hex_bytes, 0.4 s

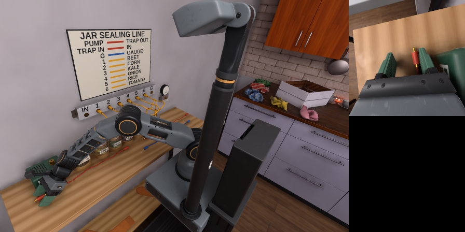R -488 735 437, -47 70 -54, -75 0 66, 55. Base. Camera 757, 5 53 85, 99 -10 0

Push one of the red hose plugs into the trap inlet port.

80080280080B8027FAFB9800800800
